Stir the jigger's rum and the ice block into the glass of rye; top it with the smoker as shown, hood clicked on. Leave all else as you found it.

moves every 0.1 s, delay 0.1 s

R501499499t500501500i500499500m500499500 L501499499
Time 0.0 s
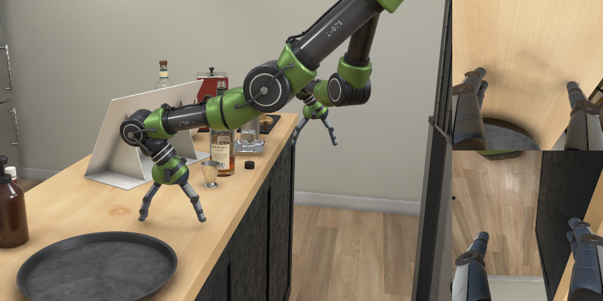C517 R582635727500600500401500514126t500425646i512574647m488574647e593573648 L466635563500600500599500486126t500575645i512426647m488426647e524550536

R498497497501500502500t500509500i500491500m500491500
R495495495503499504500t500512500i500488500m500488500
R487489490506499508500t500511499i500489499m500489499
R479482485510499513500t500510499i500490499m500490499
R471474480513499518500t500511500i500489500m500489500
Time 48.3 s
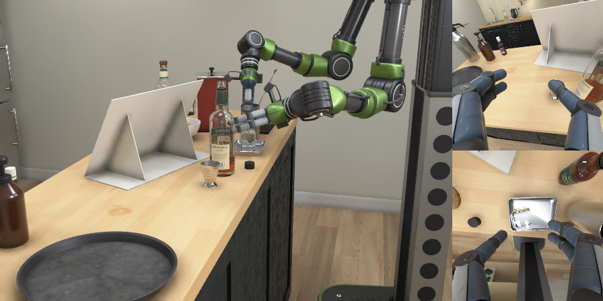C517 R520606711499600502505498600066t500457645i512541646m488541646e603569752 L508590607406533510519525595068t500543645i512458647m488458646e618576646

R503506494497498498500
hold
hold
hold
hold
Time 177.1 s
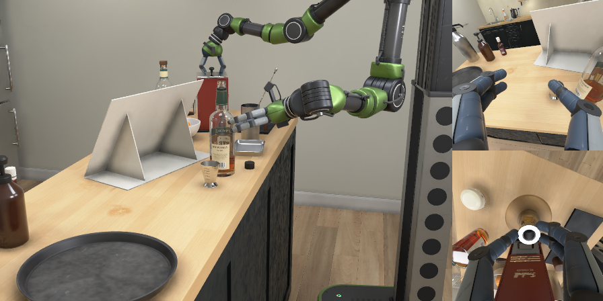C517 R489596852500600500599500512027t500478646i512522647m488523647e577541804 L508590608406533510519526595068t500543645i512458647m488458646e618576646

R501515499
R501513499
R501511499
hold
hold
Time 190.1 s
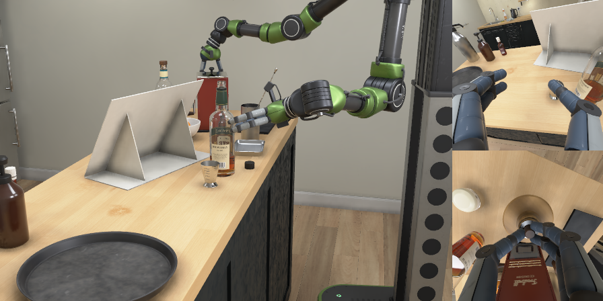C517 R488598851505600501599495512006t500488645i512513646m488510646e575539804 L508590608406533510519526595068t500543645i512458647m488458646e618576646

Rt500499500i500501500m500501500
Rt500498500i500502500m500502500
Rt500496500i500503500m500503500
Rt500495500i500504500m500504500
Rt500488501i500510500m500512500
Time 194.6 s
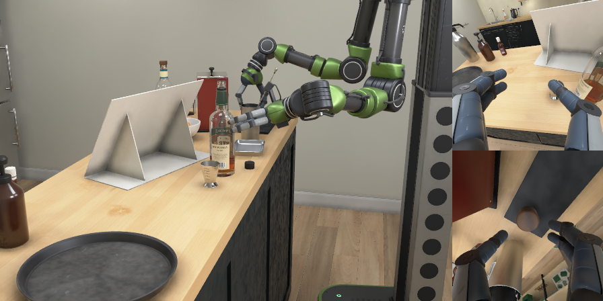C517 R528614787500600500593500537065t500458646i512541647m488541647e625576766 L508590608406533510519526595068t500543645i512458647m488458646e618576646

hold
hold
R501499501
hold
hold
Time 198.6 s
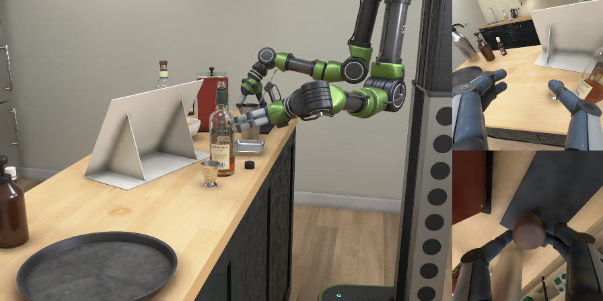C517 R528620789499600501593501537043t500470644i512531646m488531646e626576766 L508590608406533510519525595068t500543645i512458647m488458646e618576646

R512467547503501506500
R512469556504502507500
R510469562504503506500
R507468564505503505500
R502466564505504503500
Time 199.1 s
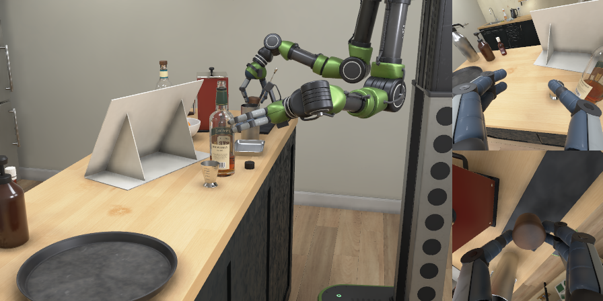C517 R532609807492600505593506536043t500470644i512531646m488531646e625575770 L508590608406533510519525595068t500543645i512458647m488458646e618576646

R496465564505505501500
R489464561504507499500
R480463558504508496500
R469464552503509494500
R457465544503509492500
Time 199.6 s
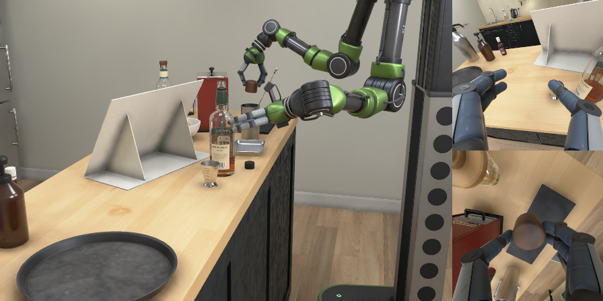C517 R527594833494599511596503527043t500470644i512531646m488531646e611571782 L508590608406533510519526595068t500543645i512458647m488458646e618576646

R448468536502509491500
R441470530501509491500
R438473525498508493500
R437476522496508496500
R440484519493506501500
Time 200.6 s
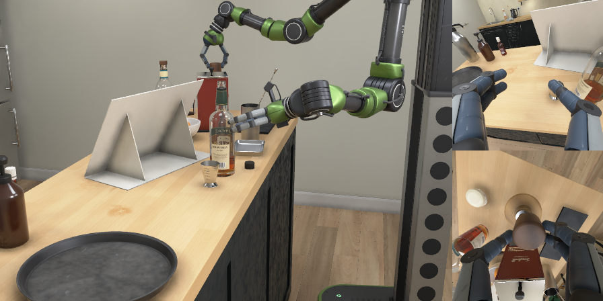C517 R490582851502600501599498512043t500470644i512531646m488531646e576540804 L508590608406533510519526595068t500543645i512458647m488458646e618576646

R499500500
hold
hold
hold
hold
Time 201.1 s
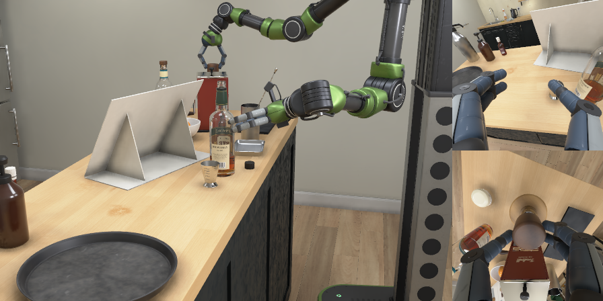C517 R489583852500600500599500512043t500470644i512531646m488531646e576540805 L508590608406533510519526595068t500543645i512458647m488458646e618576646

R501499499
hold
hold
R501504498
R502510498
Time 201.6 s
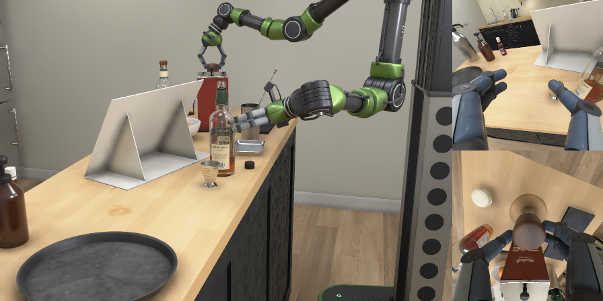C517 R488583852500600500599500512043t500470644i512531646m488531646e576540805 L508590608406533510519526595068t500543645i512458647m488458646e618576646

R502519498
R502523499
R501524500
R501521500
R501518500
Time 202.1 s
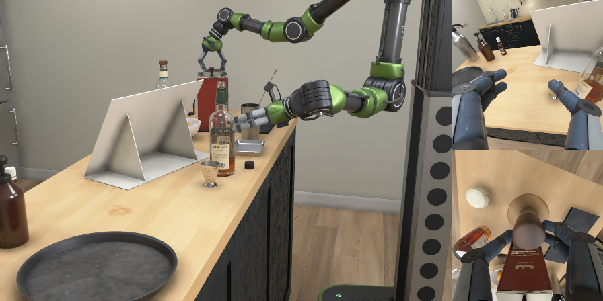C517 R488591851500600500599500512043t500470644i512531646m488531646e577541804 L508590608406533510519526595068t500543645i512458647m488458646e618576646

R502516499
R502514499t500525492i500477493m500477493
R502514499
R501514499
R501514499
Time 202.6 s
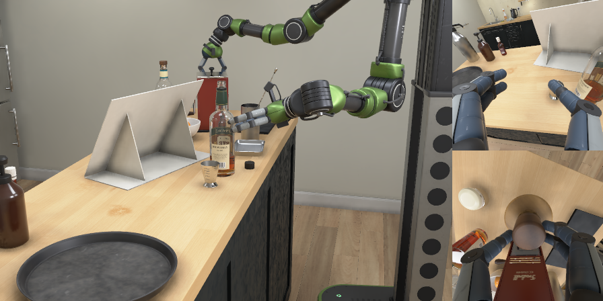C517 R489597851500600500599500512043t500470644i512531646m488531646e577542804 L508590608406533510519526595068t500543645i512458647m488458646e618576646

R501513499
R501512499
R501513499
R501511499
R501505499499500500500t500526491i500479495m500479495
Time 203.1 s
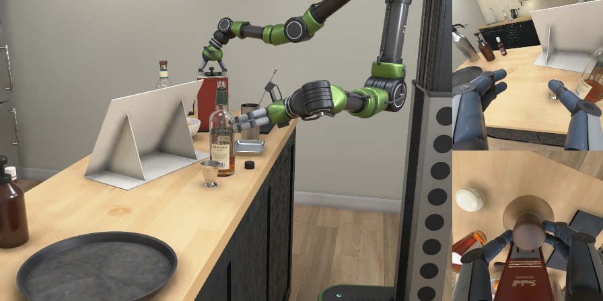C517 R489599852500600501599500512043t500470644i512531646m488531646e577541804 L509590608406533510519525595068t500543645i512458647m488458646e618576646

R501500499
R501499499
hold
hold
hold
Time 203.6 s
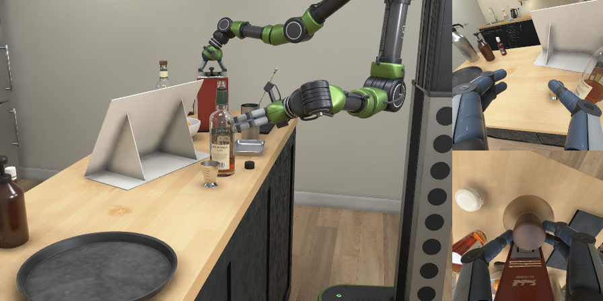C517 R489599852500600500599500512043t500471644i512531646m488531646e577541804 L508590608406533510519526595068t500543645i512458647m488458646e618576646

R501499499
hold
R501499499500500500500
hold
hold
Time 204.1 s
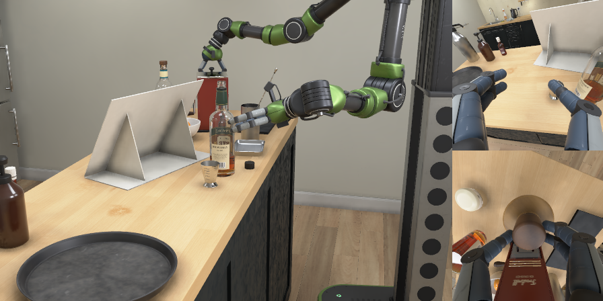C517 R489599852501600500599499512043t500470644i512531646m488531646e577541804 L508590608406533510519526595068t500543645i512458647m488458646e618576646

hold
hold
hold
Rt500524492m500479495
Rt500512497i500490498m500490498
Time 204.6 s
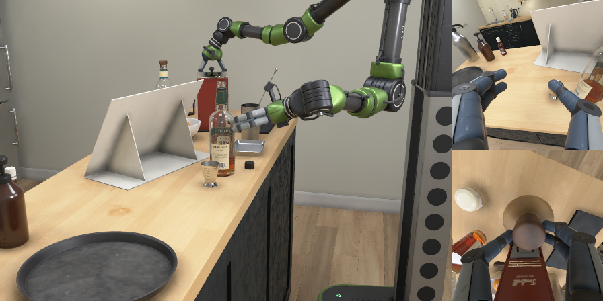C517 R489599852501600500599499512043t500470644i512531646m488531646e577541804 L508590608406533510519526595068t500543645i512458647m488458646e618576646

Rt500499500i500500501m500500501
Rt500498500i500502500m500502500
Rt500498500i500502500m500503500
Rt500497500i500503500m500503500
Rt500491501i500508500m500508500
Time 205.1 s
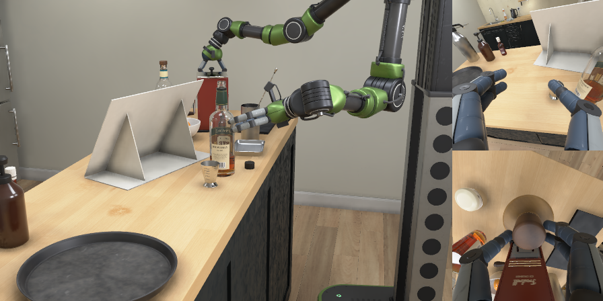C517 R489599851501600500599499512050t500467644i512534647m488534646e577541804 L508590608406533510519526595068t500543645i512458647m488458646e618576646

Ri500508500m500506500
Ri500505500m500505500
Rt500497500
hold
hold
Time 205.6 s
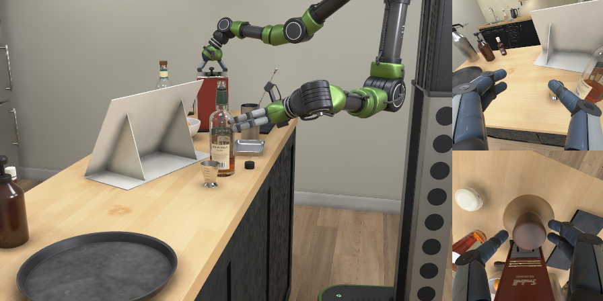C517 R488599852500600500599500512065t500459645i512541647m488541647e577541804 L508590608406533510519526595068t500543645i512458647m488458646e618576646

R501498500
R501494499
R502487499
R503475498
R506465496
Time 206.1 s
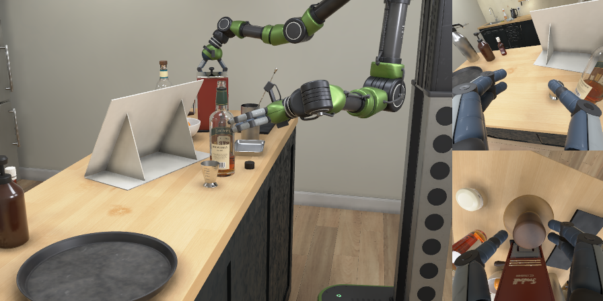C517 R488597852500600500599500512065t500458645i512541647m488541647e577542804 L508590608406533510519526595068t500543645i512458647m488458646e618576646

R514459489
R523458480
R531459472
R537461468
R538463467
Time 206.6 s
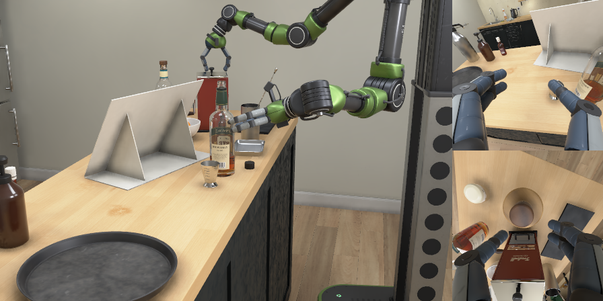C517 R495582846500600500599500512066t500458645i512541647m488541647e583549800 L508590608406533510519526595068t500543645i512458647m488458646e618576646

R536467469
R529474475
R522481482
R513489489
hold
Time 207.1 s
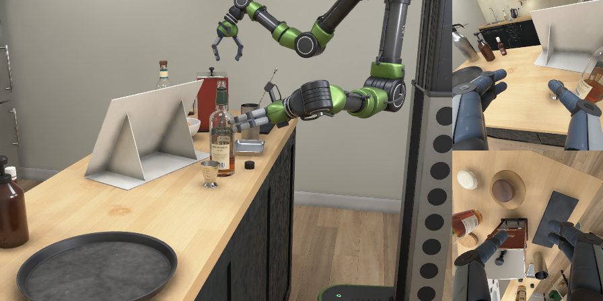C517 R506571836500600500599500512066t500458645i512541647m488541647e588556795 L508590608406533510519526595068t500543645i512458647m488458646e618576646

hold
hold
hold
hold
hold
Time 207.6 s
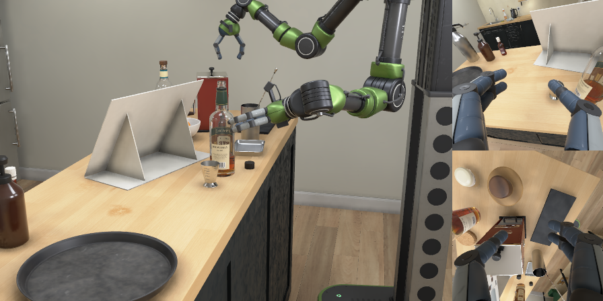C517 R507570835500600500599500512066t500458645i512541647m488541647e588556795 L508590608406533510519526595068t500543645i512458647m488458646e618576646

hold
hold
hold
hold
hold
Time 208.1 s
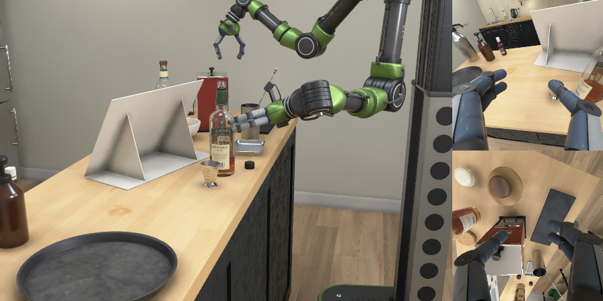C517 R507570835500600500599500512066t500458645i512541647m488541647e588556795 L508590608406533510519526595068t500543645i512458647m488458646e618576646

hold
hold
hold
hold
hold
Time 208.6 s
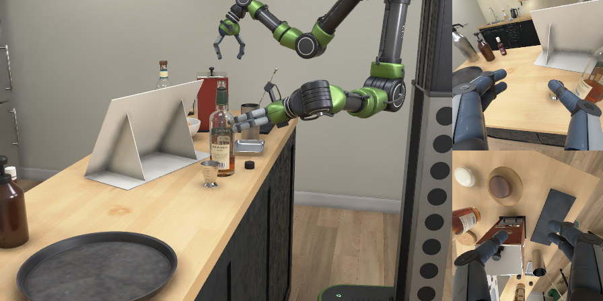C517 R507570835500600500599500512066t500458645i512541647m488541647e588556795 L508590608406533510519526595068t500543645i512458647m488458646e618576646

done
